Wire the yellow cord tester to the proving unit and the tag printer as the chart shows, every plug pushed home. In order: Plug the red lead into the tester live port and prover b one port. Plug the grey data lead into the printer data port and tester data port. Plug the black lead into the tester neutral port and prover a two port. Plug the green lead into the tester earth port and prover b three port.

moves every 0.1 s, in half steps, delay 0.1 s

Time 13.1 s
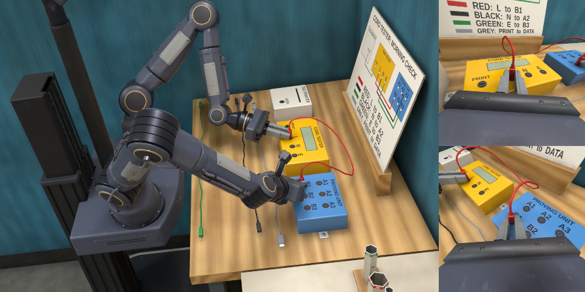C538 R526735503550556566579500439011e447643449 L524735558592523468467500406011e465655618

hold
hold
R498498501500500500500 L498498501500500500500
hold
hold
hold
R498498501500500500519 L498498501500500500520
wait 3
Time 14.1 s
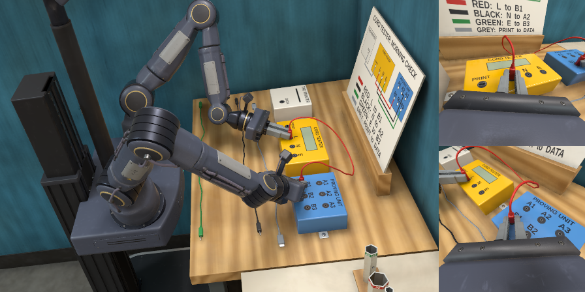C538 R526735503550557566579500439011e447643450 L524735558592524468467500406016e464654618

hold
hold
R496498499 L494498502
R492494494498500501500 L487498504502502501500
R486488488496500501500 L474492510503502503500
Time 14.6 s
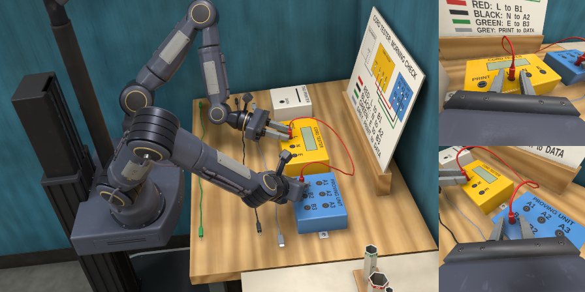C538 R525735503550557566579500439030e447643450 L523734558592524468467500406031e464654618

R479478479494498502500 L457484515506502505500
R475470472494498502500 L448480520511502507500
R474466468492498502500 L451482525517500509500
R476470468489496503500 L461486529524496511500
R479480471481492506500 L474494533536492514500
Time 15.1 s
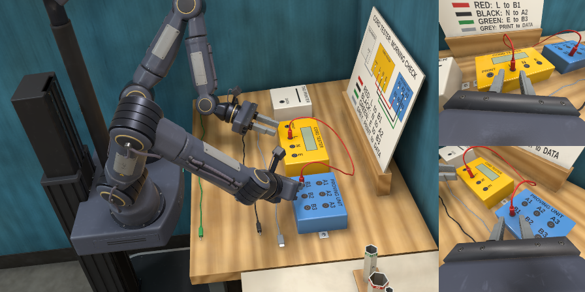C538 R520729496548561563580498440030e439637452 L513731563589533470466507406031e455645620

R481492472473490508500 L484500538543488516500
R482502476468488512500 L490500543548486519500
R484506475464486513500 L490500545549486523500
R486508475462486512500 L490502545548488527500
R488508474462486512500 L489504545547492530500
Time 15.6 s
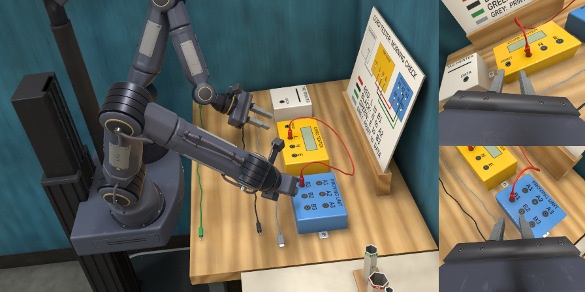C538 R516728489536580549586491451030e434632458 L509731573584555497471538412031e441633611

R486508475460486512500 L487504546545496532500
R486508473460486512500 L487504548544500535500
R486506473460486512500 L487504548541504538500
R486506473462486512500 L487504546535508542500
R486506473462484512500 L485504548534514544500
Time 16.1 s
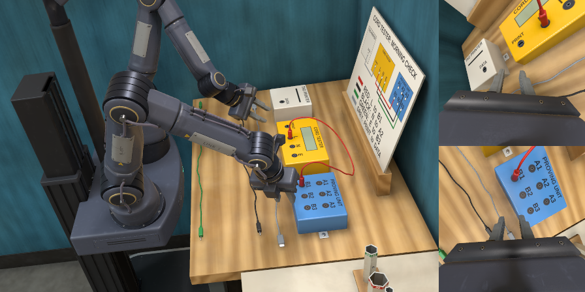C538 R513730482522595522593486466030e435630465 L507732585564574522457558431031e433628605

R486506475462486512500 L483506549532518543500
R488504474462486512500 L483506549527520542500
R488502472462486512500 L483504553526522544500
R488502472460486512500 L481502560524524545500
R488502472460486512500 L478500567522524546500
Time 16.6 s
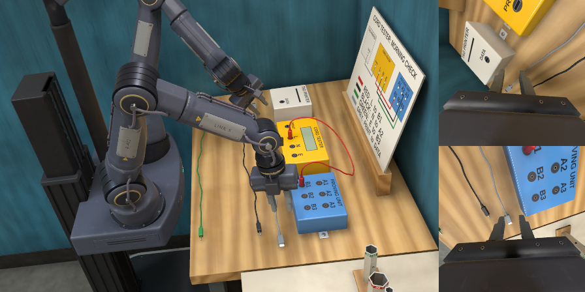C538 R510732475511599491598487483030e439629472 L503733598538586534426550455031e433628608

R488502472460486512500 L479498575520524544500
R488504472460486512500 L479498584518524545500
R489508476462486512500 L478500592516524545500
R490516480464486511500 L478508588518524547500
R493528485469488509500 L482522566523522541500
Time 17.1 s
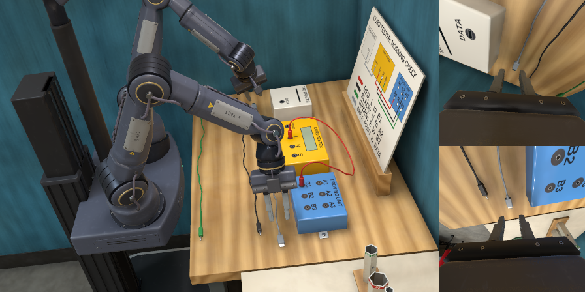C538 R507733468505591458600494499030e444630482 L498733619510590543404520479031e435631614

R497536490473490508500 L489532541525518534500
R496530495481494506500 L496530520521512521500
R497518497489496503500 L496522507516508512500
hold
R498502499 L498502499
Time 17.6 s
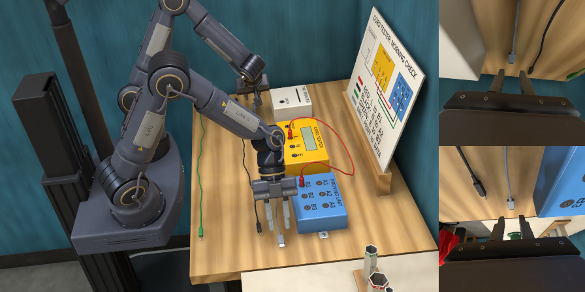C538 R507740467503582442600501506030e453634493 L496740627496582557400500493031e447636612

hold
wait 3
L497500497
hold
hold
hold
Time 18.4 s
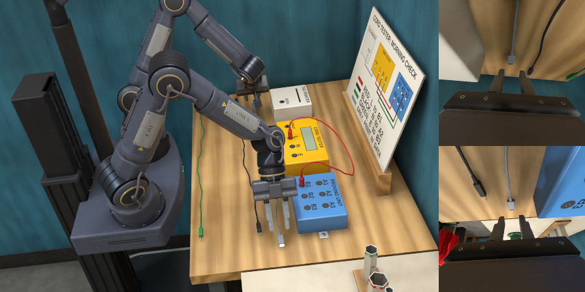C538 R507741467503582443600501506030e453634493 L496741627496582557400500493031e447636612

R498514499 L499512502
R498528499 L499528502500502500500
R499538498e527520506 L499538502
R499538498 L499538502
R498530499 L498528501
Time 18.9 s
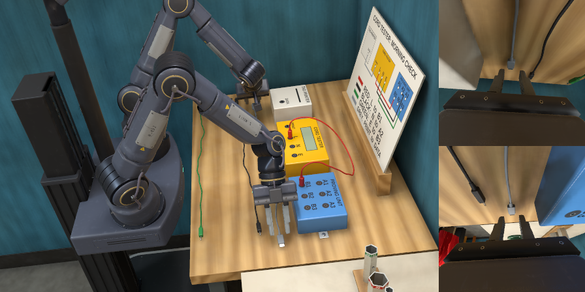C538 R507745466503582443600501506030e456637494 L496746627497582557400500494031e450638611

R496520501 L498518501
R498508501
hold
L499498498
hold
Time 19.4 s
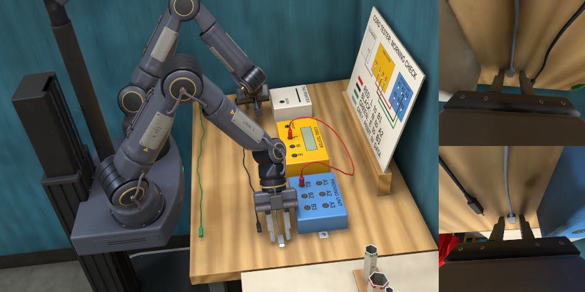C538 R507750466503582443600501506030e459639495 L496750627497582557400500494031e453640611

hold
hold
R498500499500500500470 L498498501500500500469
hold
hold
R498498501 L498500499
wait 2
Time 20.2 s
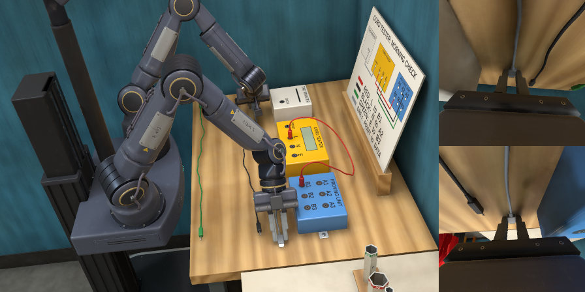C538 R507750466503582443600501506016e459639495 L496750627497582557400500494016e453640611

R498494501501502498500 L498494499
R498482501503504495500 L498486499497498497500
R498464501507506494500 L499468498494494493500
R499444502512510490500 L499450498491490490500
R500436515519514486500 L501440498488488487500
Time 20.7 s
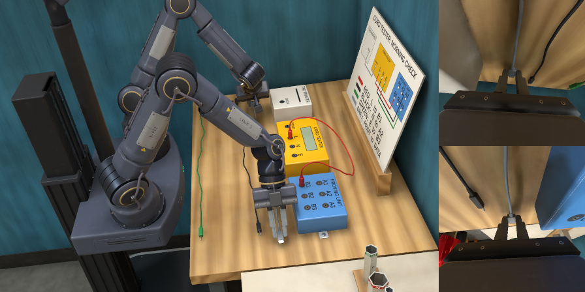C538 R507744467505584446600496502016e453635491 L496744627498584554401504490016e447637613

R504442534525514486500 L503440495487486485500
R510454560533514486500 L510446491484482480500
R514468581542514485500 L517458487479478477500
R516478593547514484500 L523464485475474474500
R518482595552512484500 L525466484475474472500
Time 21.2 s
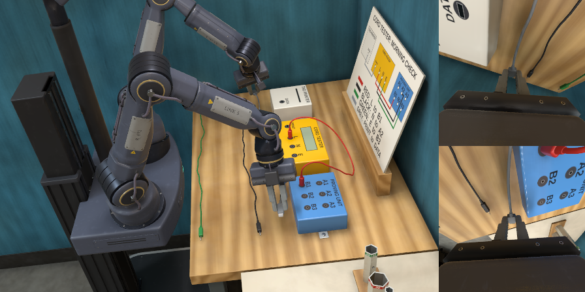C538 R510733483511596474598485486016e443629482 L500732624506592540406518472016e435632617

R519482592556512483500 L526468482475474472500
R521482583553510482500 L526470482475474472500
R522482581553512482500 L526468482475474472500
R522480579553512482500 L525468484475474472500
R521478577551512483500 L526468484475474472500
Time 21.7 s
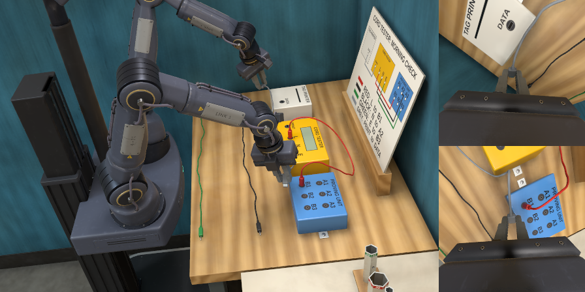C538 R516728505525595518593482467016e439629474 L507724620522595522422531445016e426630619

R523478575551514481500 L526466482475474472500
R523474577551518481500 L526464484474474470500
R522472573546520480500 L526466484474474470500
R522470573544524478500 L526466484475474472500
R524468572541528477500 L526464484473474473500
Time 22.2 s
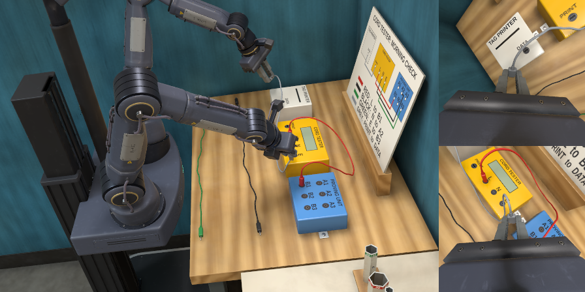C538 R521722523543577547584484448016e439630469 L514716616541591509444533424016e421628620

R523464575537534478500 L527462486472472471500
R521462575532538480500 L525464486475474472500
R519460578526542482500e533506532 L525464486475474472500
R518458580521548485500e528494571 L527462486475474472500
R515456583514550490500e519486599 L526462488475474472500
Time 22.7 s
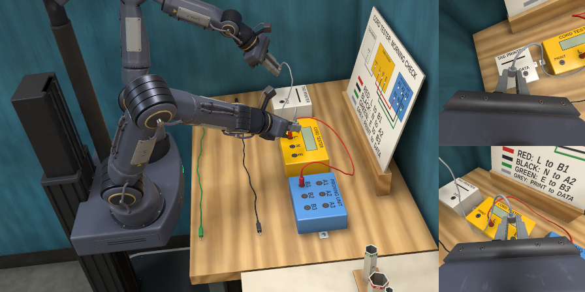C538 R528713543571553546559490420016e445634466 L521707612561579501472523407016e415627620

R512458582508552498500e516490610 L526464488475474472500
R508460583502552508500e517498612 L524468489477474471500
R503466585501550516500 L519478488480476475500
R497482572499538517500 L509494489484482480500
R491500547499522511500 L502508491490490488500
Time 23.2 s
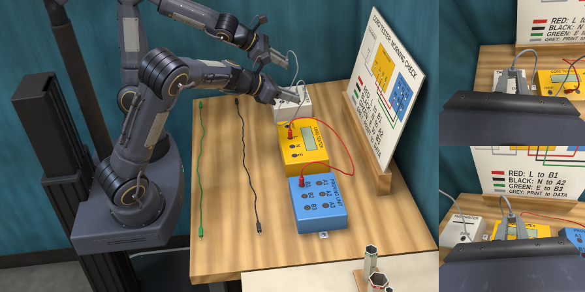C538 R530704565582555513519496402016e450633493 L527700610578563502497507400016e413626618

R492512521502512506500 L494518493494496495500e511496480
R491516513503508503500 L491522492497496497500e512496478
R494516514501508502500 L491522492
R491520513501508502500 L493526496499498498500
R490528509 L491532497498498499500
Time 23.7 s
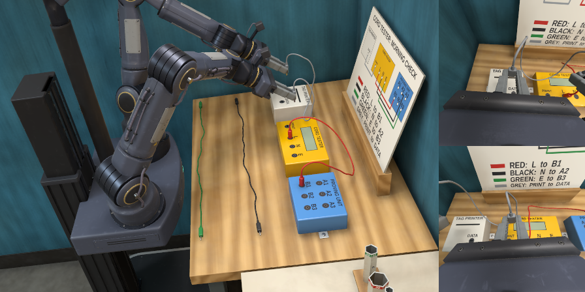C538 R529707571580559505508497400016e453636504 L526705608580560503501503400016e415625614

R489536505502502499500 L488536493498498499500
R487540504 L488536493
R486542502502502499500 L488536493499498496500
R482556503503502497500 L485548492
R478572504503502497500 L482562489497498497500
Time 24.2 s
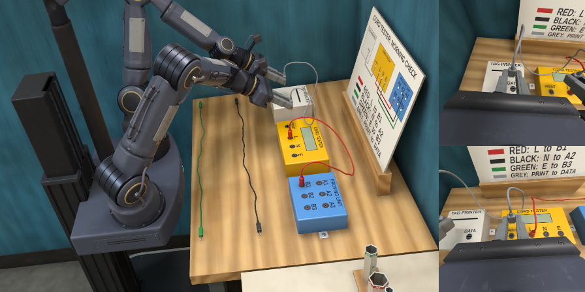C538 R526717573581559503506498400016e455639509 L524715607581559503503502400016e419627618

R479570506503502497500 L484558488
R485548505 L487540491498498499500
R490526501 L489520493
L494506495499500498500
hold
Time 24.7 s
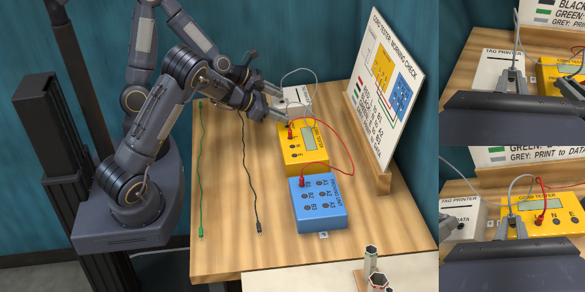C538 R522731574582557504505500400016e458644516 L521726605582557503504500400016e428631622

hold
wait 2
R497498497
R498498494
hold
hold
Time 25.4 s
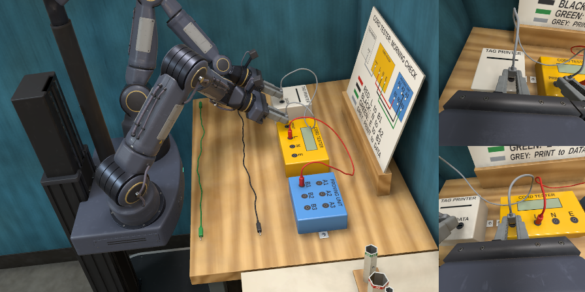C538 R522730574582558504505500400016e458643516 L521726605582557503504499400016e428631622

hold
R498502501 L499502496
R498508501 L499506496
R498512501 L499512496
R498512499502502501500 L497514497
R498514499 L497516497
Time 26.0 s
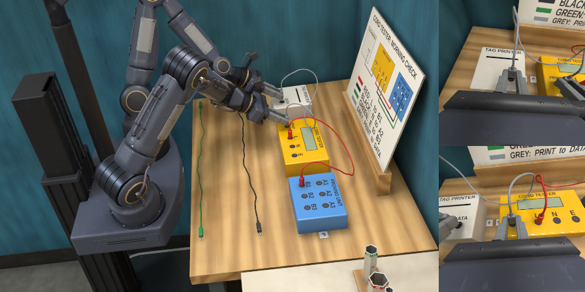C538 R522732574582558504505500400016e459644517 L521728605582557503504500400016e429632623

R498518499500500500500 L498516499
R498524499 L498520499500500500500
R498526499 L499526498
R498524499 L499524498
R498514499 L499514498
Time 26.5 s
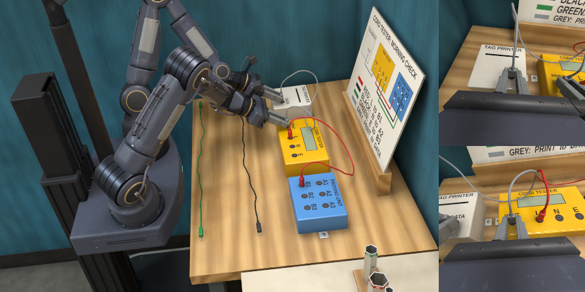C538 R522735574583556503504500400016e460646519 L521731605583556504504500400016e433634624

R498508499 L498508499
R498504499 L498502499
R498502499 L498500499
L498500499501500502500
hold
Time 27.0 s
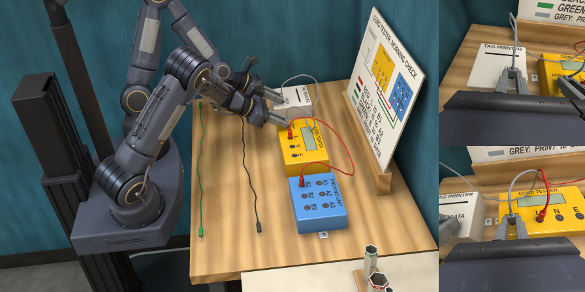C538 R522735574582557503504500400016e460646518 L521731605582556503504500400016e433634624

hold
R498498499500500500500
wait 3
R498498499500500500514 L498500499501500502514
hold
hold
L498500499500500500500
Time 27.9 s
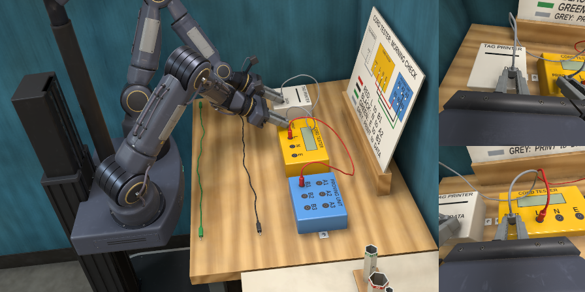C538 R522735574582557503504500400016e460646518 L521731605582557504504500400016e433634624

hold
hold
hold
R493496498 L493492498
R485490498499498502500 L484486496502502501500
R470478497497496505500 L470476497503504503500
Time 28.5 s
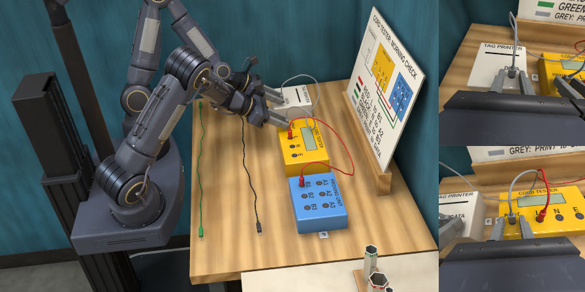C538 R522735574582557503504500400030e460646518 L521731605582557504504500400030e432634624

R459466496495494506500 L457466496506504505500
R455464490492492507500 L452462500511504507500
R455466482490490509500 L453466504517504507500
R463480461484484515500 L460480514528502508500
R471492438477478521500 L466494525539500511500
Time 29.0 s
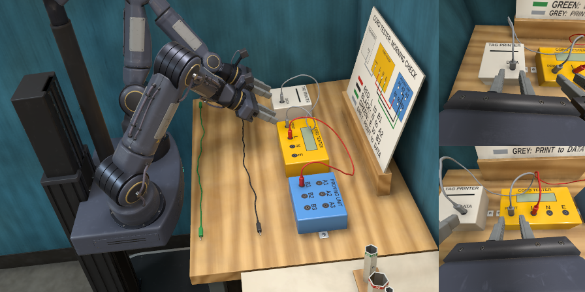C538 R512727571577563505511494401030e453637509 L510723606579561506501510400030e415627620

R479502423474474525500 L471502530544500516500
R480506414472472525500 L472506531548504521500
R481508416470472526500 L475508528547508525500
R482508413468472526500 L476510526544510528500
R482508412471472528500 L480510523539514532500
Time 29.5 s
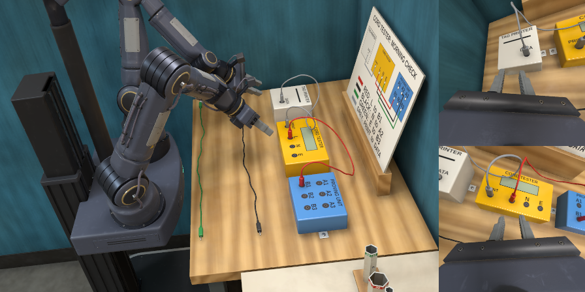C538 R507728553563578504535477409030e450633493 L504724613571565527494544410030e415627618

R481508408469470528500 L479508521538516535500
R481508408469470528500 L480506518534520538500
R481508410469470528500 L479508521531522541500
R481506408469470528500 L480508523528524544500
R481504410469470528500 L478508523525524542500
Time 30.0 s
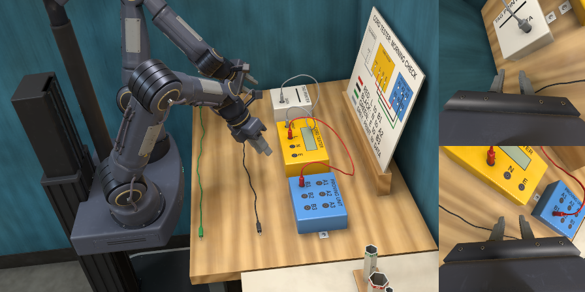C538 R503730530542591495563467429030e447632477 L499726619554575540464563431030e417626616

R481504408468470526500 L476508524523524543500
R481504408470470526500 L473510527520524544500
R481504410470470526500 L470510532516524545500
R481504410469472528500 L465510538512524547500
R484504411469472528500 L463508538508524546500
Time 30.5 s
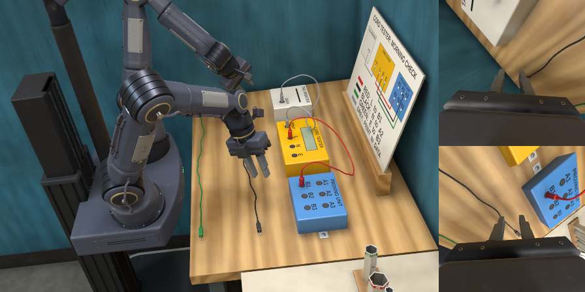C538 R498731507523595478586469459030e444632469 L492729625531583545429552453030e419627616

R482504407469470528500 L460510541506524548500
R483504409468470526500 L460512541506526548500
R485508415468470526500 L463516538508528548500
R487522435470472526500 L472526531513528542500
R492536459472474525500 L481538520517526537500
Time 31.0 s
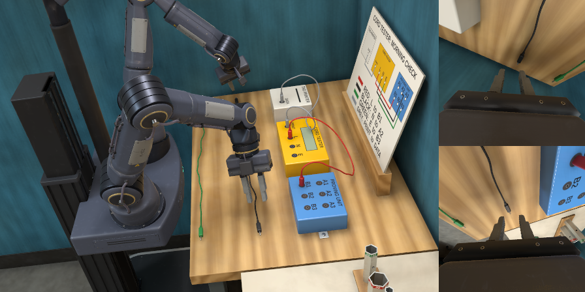C538 R494733484509590457598485490030e444634465 L483732636505588547405519475030e423628618

R494536479477478520500 L491538511516522526500
R497528490483484513500 L495530504513516517500
R495514497492492507500 L496516501509508508500
hold
R498500501
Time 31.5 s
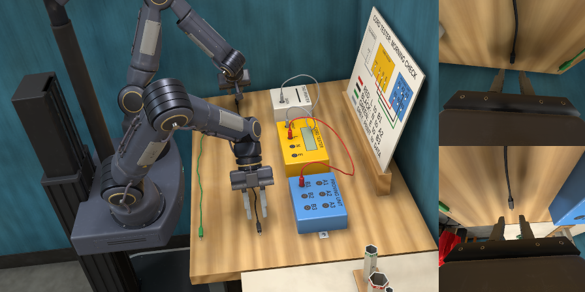C538 R493740478504582443600500508030e454638468 L481741639495582557400500492030e435632616

hold
L498498499
hold
hold
R498500501
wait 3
R500514500 L498512501
R499530498 L499528502
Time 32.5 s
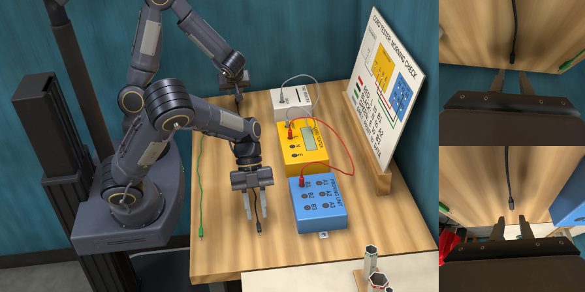C538 R493741478504582443600500508030e454639468 L481741639496582557400500492030e435632616

R499540498 L499540504
R499538498 L499540502
R498530499 L498530501
R498518501 L499518498
R498506501 L499508498
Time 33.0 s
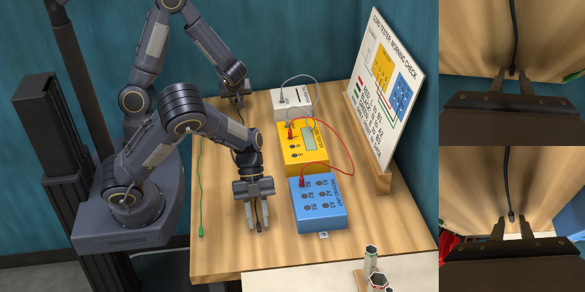C538 R493750478504582443600500508030e460643470 L481750639495582557400500492030e442635616

hold
L498498501
hold
hold
hold
R498500499500500500470 L498498501500500500470
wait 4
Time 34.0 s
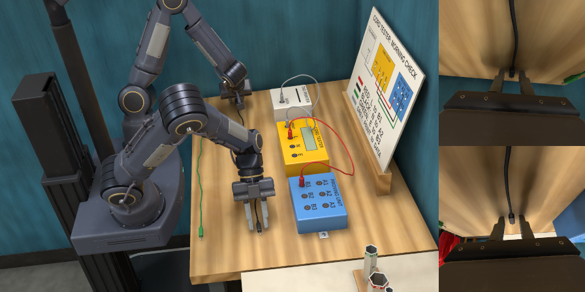C538 R493750478504582443600500508017e461643470 L481750639495582557400500492019e443636615

hold
hold
hold
R498494501 L498494499
R498486501 L495484497499498498500
R491476498 L482470497497498497500
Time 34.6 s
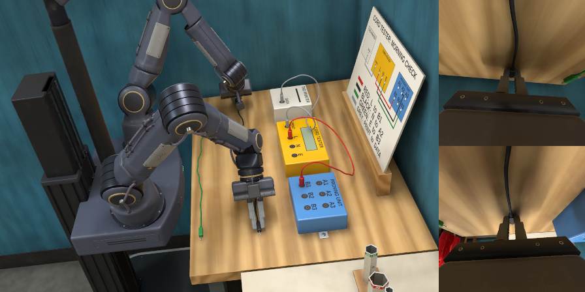C538 R493750478504582443600500508011e461643470 L481750639495582557400500492011e443636616

R479466498501502498500 L460458498494496495500
R458462500505504496500 L434454497491494492500
R439464499509504495500 L414456492489490491500
R427468499511506495500 L416462486485488486500
R427472499513508494500 L437468479479488479500
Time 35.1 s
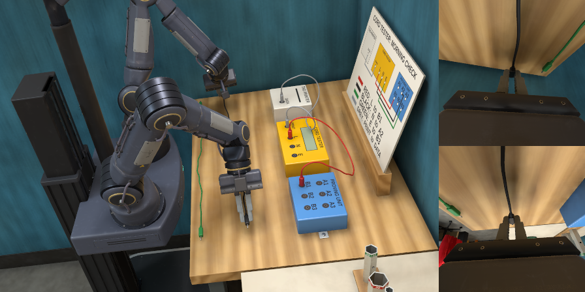C538 R484742478506584446600497506011e450636467 L467739638498586551401506487011e423629618

R448476501514512492500 L470474469475486472500
R480478504515516487500 L498476459471486465500
R517482507516520485500 L519476452469486459500
R545488511519524480500 L525474451468486457500
R561490515520526477500 L528468446468486457500
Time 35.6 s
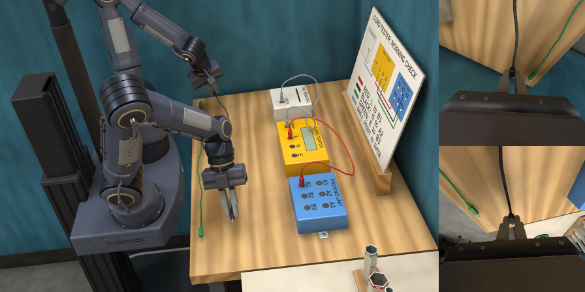C538 R478736479509590457599486491011e434630463 L464733628520593530409529471011e395627619

R562490517522526477500 L530466441468486457500
R562490517522524477500 L536462433472486456500
R559490516524524476500 L540456425475484458500
R559488516524524476500 L548450417479484458500
R561486515525522478500 L553450413485484463500
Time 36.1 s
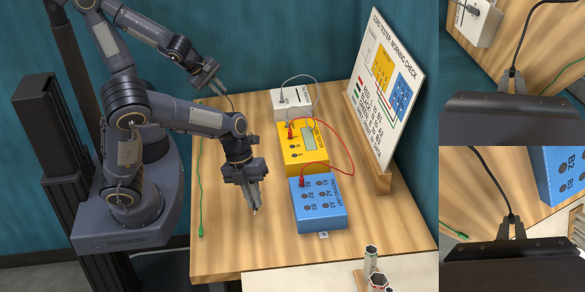C538 R495734484519594473589472465011e434631462 L473723612552585513430551450011e379630619

R565484516527522479500 L557456412489482472500
R569482513527524479500 L559460413491480478500
R570480510529524479500 L562466414490476480500
R571478508529522479500 L566472415487472483500
R569478506530520481500 L568478415483468484500
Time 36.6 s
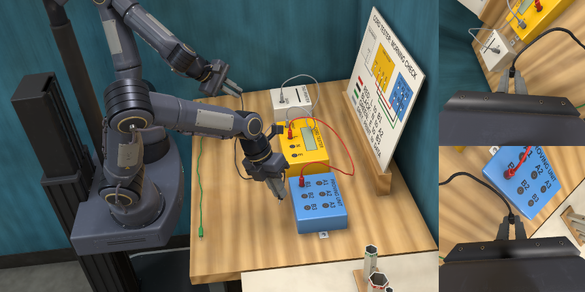C538 R514729487535594492571469437011e436632460 L490712587567572518456559432011e402626620

R563478508530518481500 L570486414476466484500
R555480509531516478500 L572492412468466485500
R547482509533514478500 L572496412462466486500
R543482510533512478500 L571496410459466489500
R541482511533512478500 L570496408458468492500
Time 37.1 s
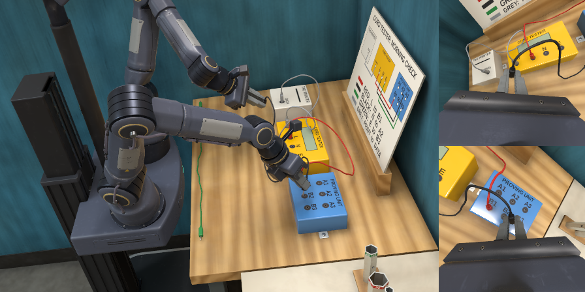C538 R529724489551585512556477421011e437634457 L509710564569569519486539409011e433629610

R535484512533512478500 L564502416458472494500
R529486512531512478500 L555510427462474493500
R527492513531512478500 L542526446467476489500
R520504511530512481500 L524544468476480482500
R512518507526512482500 L511560488483482478500
